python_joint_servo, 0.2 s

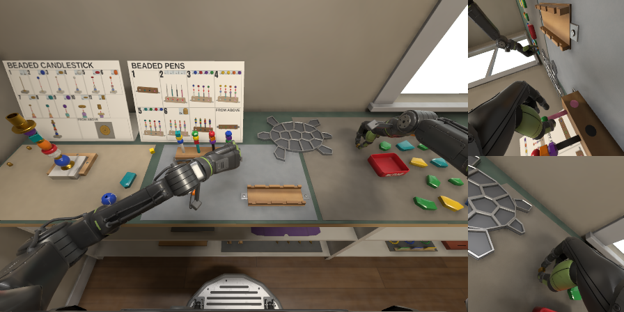R joints 72 56 -86 53 91 -38 -4, 611 -493 25, -1 0 -100, 100 0 -1, 0, tips 15 36 124, 16 58 126, 6 44 67, -10 40 59, -21 40 54. L joints 33 33 -58 115 8 -39 -35, 519 19 89, 92 0 -40, 0 100 -1, 11, tips 15 -28 124, 15 -65 125, 6 -43 74, -10 -40 66, -21 -39 60. Torso joints 402. Base. Head 0 50. Camera 100 -2 564, 64 0 -77, 0 -100 0
right.servo_j([1.251, 0.981, -1.498, 0.932, 1.586, -0.670, -0.072])
right.gripper.move(0.000)
right.move_thumb(0.015, 0.036, 0.124)
right.move_index(0.016, 0.058, 0.126)
right.move_middle(0.006, 0.044, 0.067)
right.move_ring(-0.010, 0.040, 0.059)
right.move_little(-0.021, 0.040, 0.054)
left.servo_j([0.585, 0.571, -1.011, 2.000, 0.143, -0.672, -0.618])
left.gripper.move(0.011)
left.move_thumb(0.015, -0.028, 0.124)
left.move_index(0.015, -0.065, 0.125)
left.move_middle(0.006, -0.043, 0.074)
left.move_ring(-0.010, -0.040, 0.066)
left.move_little(-0.021, -0.039, 0.060)
torso.move(0.402)
base.move(0.000, 0.000, 0.000)
head.move(0.001, 0.874)

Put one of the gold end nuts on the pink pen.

right.servo_j([1.320, 1.023, -1.491, 1.040, 1.535, -0.748, -0.015])
right.move_thumb(0.016, 0.044, 0.122)
right.move_index(0.017, 0.050, 0.123)
right.move_middle(0.006, 0.044, 0.066)
right.move_ring(-0.010, 0.040, 0.058)
right.move_little(-0.021, 0.040, 0.053)
left.servo_j([0.584, 0.572, -1.011, 2.001, 0.142, -0.672, -0.618])
left.move_thumb(0.014, -0.028, 0.124)
left.move_middle(0.006, -0.044, 0.073)
